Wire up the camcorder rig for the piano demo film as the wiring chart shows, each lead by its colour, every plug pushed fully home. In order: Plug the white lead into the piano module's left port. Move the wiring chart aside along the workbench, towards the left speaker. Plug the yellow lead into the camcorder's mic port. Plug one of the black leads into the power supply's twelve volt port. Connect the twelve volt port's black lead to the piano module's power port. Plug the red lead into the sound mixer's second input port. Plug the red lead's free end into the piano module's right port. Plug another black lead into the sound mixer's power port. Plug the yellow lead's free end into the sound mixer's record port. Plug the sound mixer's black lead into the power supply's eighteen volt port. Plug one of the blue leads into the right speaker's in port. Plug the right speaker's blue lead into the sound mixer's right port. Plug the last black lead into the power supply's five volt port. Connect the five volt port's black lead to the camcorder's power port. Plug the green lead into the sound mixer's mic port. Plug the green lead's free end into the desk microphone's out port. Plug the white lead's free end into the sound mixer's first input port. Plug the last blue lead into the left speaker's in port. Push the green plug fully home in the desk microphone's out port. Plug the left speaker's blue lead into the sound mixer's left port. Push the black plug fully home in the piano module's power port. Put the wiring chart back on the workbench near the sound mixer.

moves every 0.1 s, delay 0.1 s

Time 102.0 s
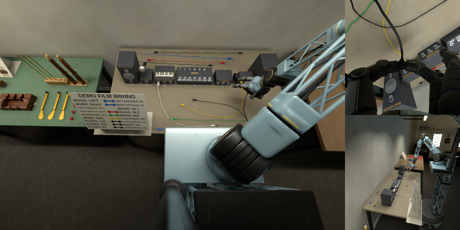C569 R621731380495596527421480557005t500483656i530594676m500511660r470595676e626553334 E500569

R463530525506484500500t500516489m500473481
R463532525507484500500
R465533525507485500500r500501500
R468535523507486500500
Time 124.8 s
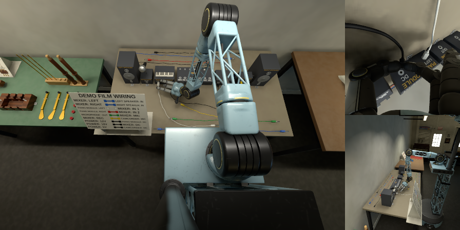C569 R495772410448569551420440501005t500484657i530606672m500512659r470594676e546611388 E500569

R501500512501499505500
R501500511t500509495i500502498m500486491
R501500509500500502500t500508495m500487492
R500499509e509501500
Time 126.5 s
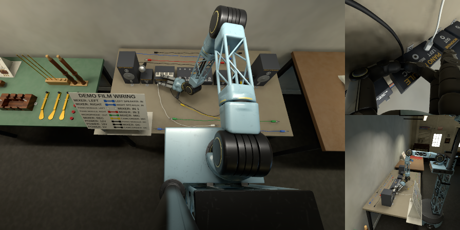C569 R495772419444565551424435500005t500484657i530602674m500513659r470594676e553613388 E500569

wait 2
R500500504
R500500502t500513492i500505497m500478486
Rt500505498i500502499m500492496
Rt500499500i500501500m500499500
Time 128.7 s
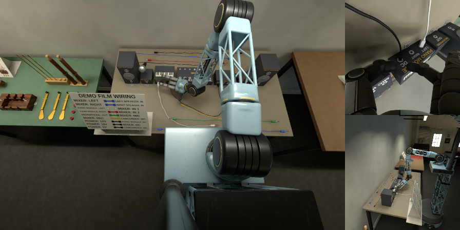C569 R501763412444565551424435500018t500477658i530612668m500519659r470613666e556605387 E500569

R526470505r500509493
R529468511i500508493
R527469513r500502498
R523474511i500505496
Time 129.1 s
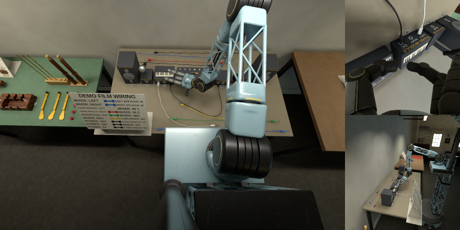C569 R513748415444565551424435500018t500478658i530621660m500519660r470623659e566589383 E500569

R517481508r500502498
R511488506i500503497r500503497
R506494503
hold
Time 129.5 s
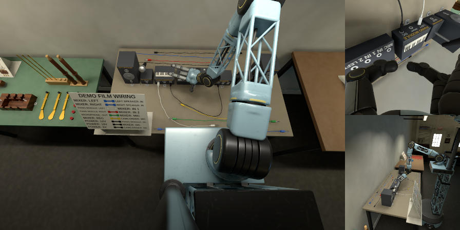C569 R518743418444565551424435500018t500478658i530624657m500519660r470622659e570583380 E500569

hold
Rr500504496
Rt500500501
Rt500492509m500508508
Rt500473519m500530519
Rt500447520m500548519
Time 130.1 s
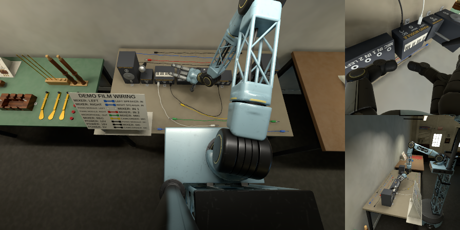C569 R519742418444565551424435500028t500473663i530625657m500525666r470622659e570583380 E500569

Rt500442509m500554509
R500500500t500458500
Rt500478496m500523496
Rt500490497m500511498
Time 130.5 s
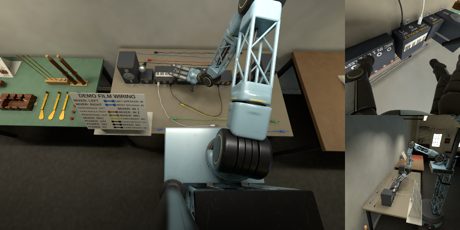C569 R519743418444565551424435500149t500412678i530625657m500585679r470622659e570583380 E500569

Rt500495498
Rt500499499m500498500r500502498
R502497499t500503499m500493500
R503493497t500507500m500490500
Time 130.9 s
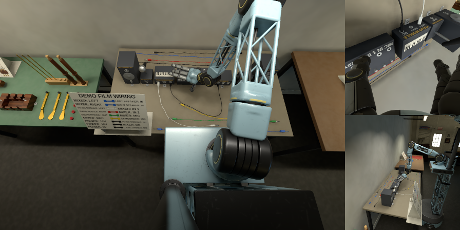C569 R519742417444565551424435500152t500411676i530625657m500586679r470621660e571582380 E500569

R507487495499501500500t500509499m500490499
R510483494497502499500t500510499m500490499
R514481495494505498500t500509500m500490500
R516482496492508497500t500508500m500490500
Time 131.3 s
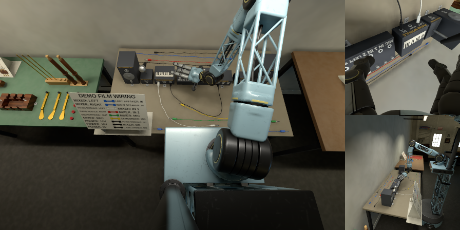C569 R523736415447568550424436506127t500422676i530625657m500573678r470621660e572574376 E500569

R517485499490510496500t500507500m500490500
R518490502489511495500t500507500m500489500
R520493505489512494500t500507500m500489500
R521495506489513494500t500508500m500489500
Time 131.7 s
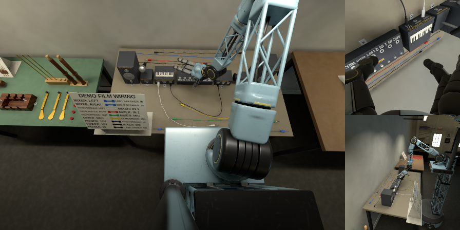C569 R531731416460579547422444528106t500430676i530625657m500559678r470621660e569562371 E500569

R521496507489514494500t500509500m500489500
R522497507489514493500t500509500m500489500
R522498507490514493500t500509500m500489500
R522497508491515493500t500509500m500489500
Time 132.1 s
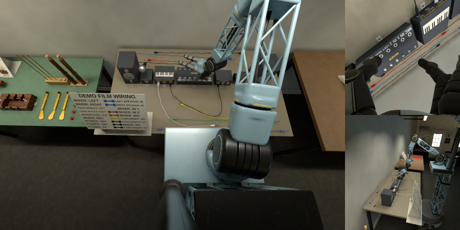C569 R542730418476588540426457552083t500440676i530625657m500546678r470621660e565556368 E500569

R522497508492515493500t500509500m500489500
R522497508492515492500t500509500m500495500
R520497508493515492500t500509500m500495500
R520496507493515492500t500510500m500496500
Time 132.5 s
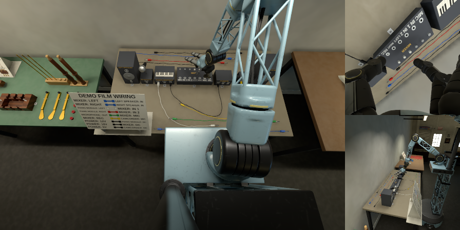C569 R551729421494594533437471572063t500450676i530625657m500537678r470621660e555552367 E500569

R521495507494515492500t500511500
R522495507494515491500t500512500
R522494508495515491500t500507498i500498502m500488497r500502498
R523494508495515490500t500501499i500500501m500499500r500504497
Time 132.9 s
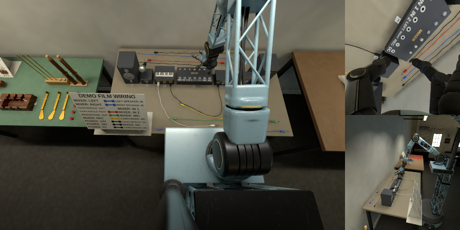C569 R560727424509596525450483585049t500461676i530625657m500533678r470621660e545552367 E500569

R526493508496515490500t500502500
R527492510497515490500t500503500
R529491511497515489500
R530493511497515489500t500502500i500501499
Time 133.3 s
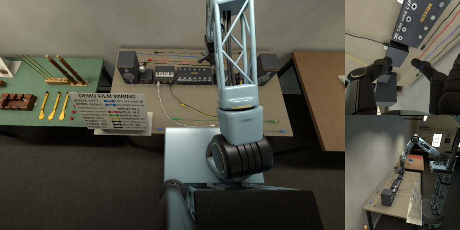C569 R574723428528595514472494596045t500464676i530623658m500532678r470624657e528557368 E500569

R529497511498515489500m500501500
R528500511499514489500i500502498
R523504509499512489500
R517508507499510491500
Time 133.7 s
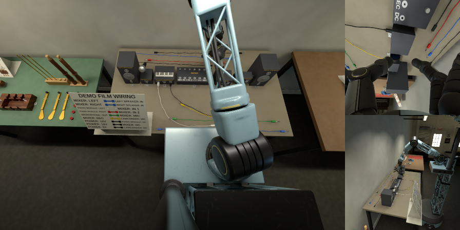C569 R585722431542591505491499600044t500465676i530623659m500533678r470625657e520564370 E500569

R511509505500507493500
R506507503500504495500
R502504500
hold
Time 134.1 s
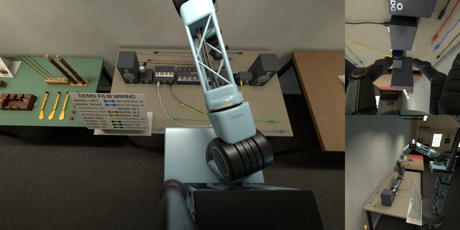C569 R589725433550587500500500600045t500465676i530623659m500533678r470625657e513575373 E500569

hold
B504500500
B514500499
B528500499
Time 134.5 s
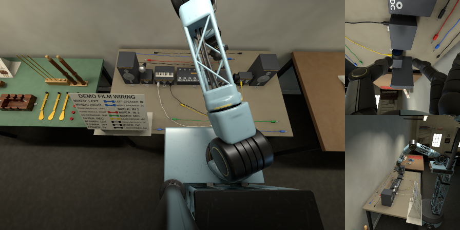C569 R589725433550587500500500600045t500465676i530623659m500533678r470625657e512575374 E500569

B542500499
B552500499
B557500498
B558500497
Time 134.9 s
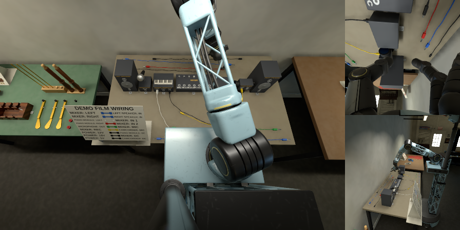C569 R589725433550587500500500600045t500465676i530623659m500533678r470625657e512575373 E500569

B556500497
B549500497
B537500497
B523500498
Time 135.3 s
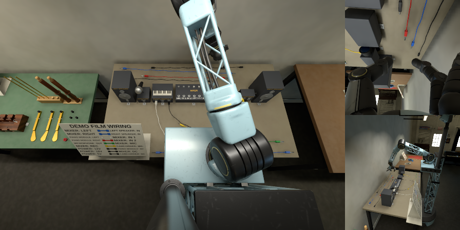C569 R589726432550587500500501600045t500465676i530623659m500533678r470625657e512575372 E500569

hold
hold
hold
hold
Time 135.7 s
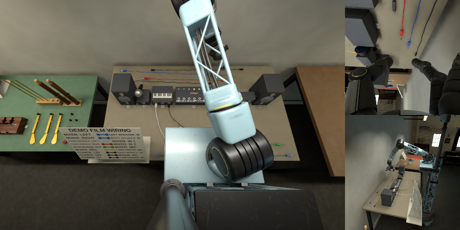C569 R589725433550587500500500600045t500465676i530623659m500533678r470625657e512575374 E500569

hold
hold
hold
hold
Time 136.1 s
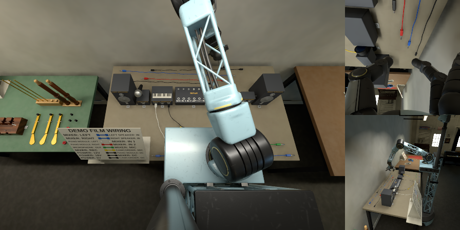C569 R589725433550587500500500600045t500465676i530623659m500533678r470625657e512575373 E500569

R502503500i500502498m500499500
R503508500t500504500m500496500
R507516499t500507500m500495500
R510524499t500504500m500495500
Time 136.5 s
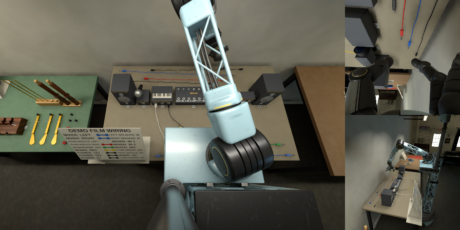C569 R590729433550587500500500600038t500468676i530622659m500530678r470625657e513578375 E500569

R514533499t500504500m500495500
R516540498t500504500m500495500
R517543498t500504500m500496500
R516542497t500502500m500496499
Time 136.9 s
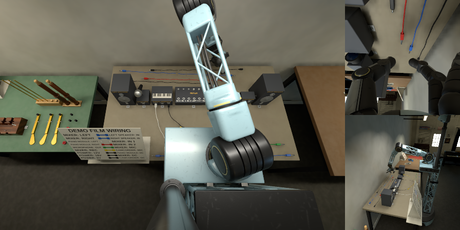C569 R597745432550586499500501600028t500473676i530622660m500524678r470625657e518592380 E500569

R513536498t500508498i500499500m500487496r500495504
R510529498t500501500i500503497m500499500r500500499
R506519499501500500500t500504499i500502498m500495499r500499501
R503511500t500498501i500505496m500506502r500503498
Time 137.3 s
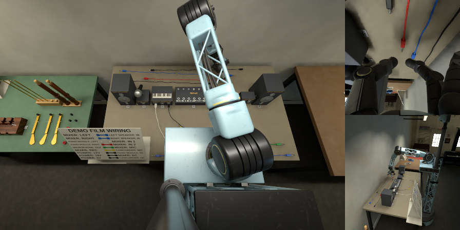C569 R601758431550586499500501600018t500476675i530620661m500518677r470623658e521603384 E500569

R501504500i500505496
hold
Ri500503497
hold
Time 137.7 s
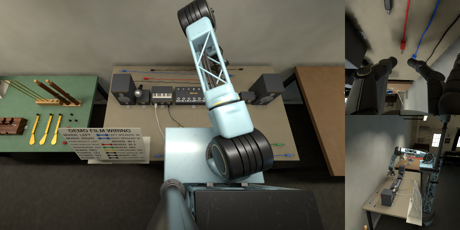C569 R602759431550586500500500600024t500475676i530624658m500522678r470625657e521604384 E500569

R500501500
R500504500
R500508500500501500500
R501514500
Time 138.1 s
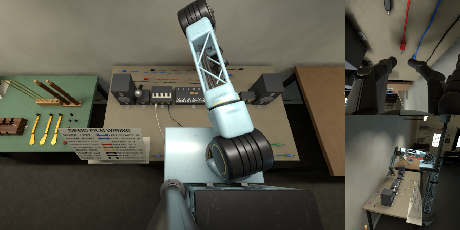C569 R601761432550587500501500600024t500475676i530625657m500523678r470625657e521606384 E500569

R502519500500501500500
R501521501500501500500
R501522501500501500500
R501518500
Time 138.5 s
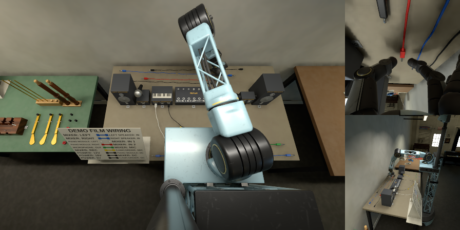C569 R602770432550586498503500600024t500475676i530625657m500523678r470625657e522615385 E500569

R501514499
R500508501
R500505500
R500505500
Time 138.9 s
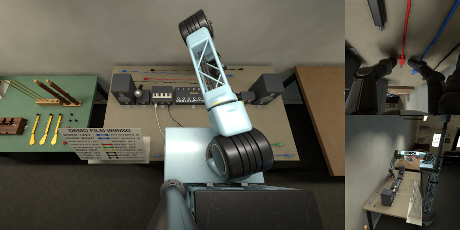C569 R602773432550586498503500600024t500475675i530625657m500523678r470625657e523618386 E500569

hold
hold
Rt500502501m500497500
Rt500503501m500495500
hold
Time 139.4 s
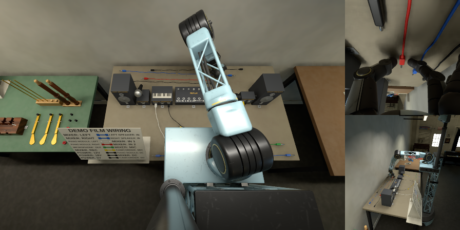C569 R602773432550586498503501600023t500475675i530625657m500522678r470625657e523618386 E500569

Rt500504500m500495500
Rt500505500m500495500
Rm500495500
Rt500505500m500495500
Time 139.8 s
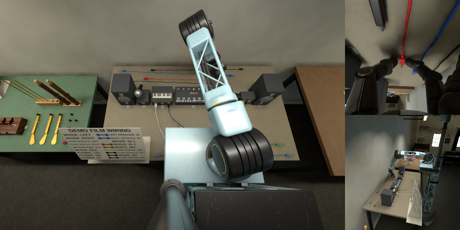C569 R602773432550586497503501600015t500477676i530625657m500515678r470625657e523618386 E500569

Rt500506500m500495500
Rm500495500
Rt500507497i500499501m500491496
Rt500518492i500494505m500475486r500496503
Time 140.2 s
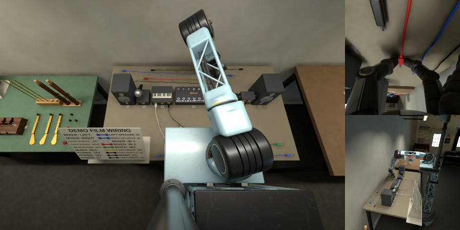C569 R602773432550586497503502600011t500478677i530625657m500512679r470625657e523618386 E500569

Rt500529486i500493506m500462475r500493506
R500504501t500531484i500492506m500460473r500493506
R500502501t500530485i500492506r500492506
R499497501i500492506r500492506
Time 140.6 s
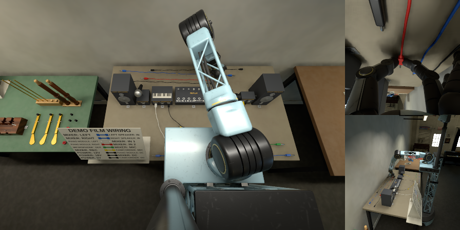C569 R602773432550586498503501600006t500480675i530617663m500509677r470618663e523618386 E500569

R499491500502501500500i500492505m500460473r500492506
R497485498504503500500t500527487i500492505m500462476r500492505
R494481498507505501500t500522490i500492505m500469482r500492505
R490481498510507501500t500517493i500492505m500476488r500493504
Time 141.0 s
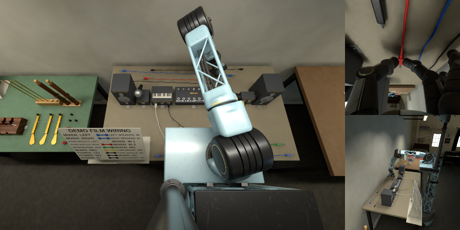C569 R601769431550587500506497600006t500480675i530607670m500509677r470607671e521615385 E500569

R486484497512508500500t500515495i500492505m500479490r500493504
R482487496514510501500t500518493i500492504m500475487r500495502
R479489495515511502500t500522491i500495502m500470483
R476490495515511502500t500525489m500467480r500498501
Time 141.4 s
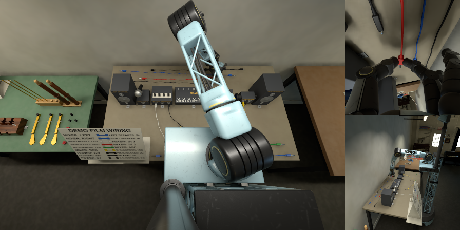C569 R594762430549586512521475594007t500479675i530596676m500510677r470599675e510606381 E500569

R473491494515511502500t500527487i500498501m500463477r500496501
R471492494515511503500t500530485m500459473
R471492493515511503500i500499500r500497501
R471492493515511504500
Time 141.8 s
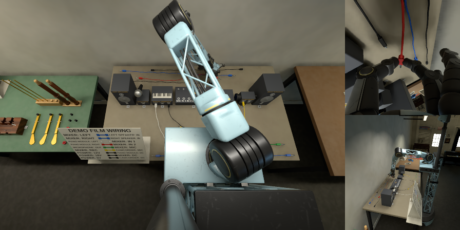C569 R583758428549585522536458583006t500480675i530595677m500510677r470595676e499604376 E500569

R469493493515511505500
R470493493515511505500
R471493493515510505500
R471493493515510506500
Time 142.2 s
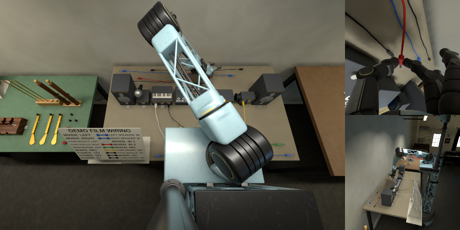C569 R568755425547581534553443562006t500480675i530594676m500510677r470595676e484600368 E500569

R471493493515510507500
R473493492515510507500
R474493491514510507500
R475493491514509508500
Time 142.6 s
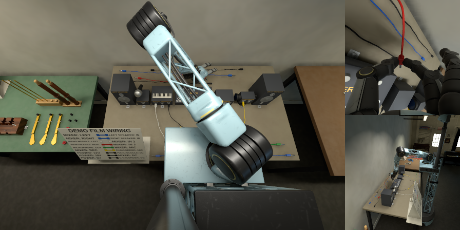C569 R557752423545578544566438542006t500480675i530594676m500510677r470595676e479597364 E500569

R476493490515509509500
R479493488515509509500
R479492487514509509500e499491496
R480492485514509510500e500491497
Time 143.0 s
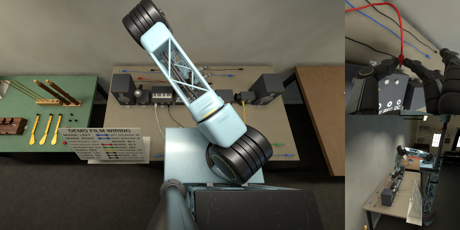C569 R546748418542572555580442515006t500480675i530594676m500510677r470595676e477591360 E500569

R481492481514508510500
R483492478514507511500
R483492474514507511500
R485492470514508512500
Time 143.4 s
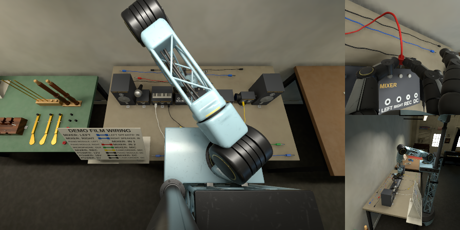C569 R539744410539567564588452496006t500480675i530594676m500510677r470595676e478588360 E500569

R486493467513507512500e496503498
R488494464513506512500
R489497462513506512500
R491501462513506513500
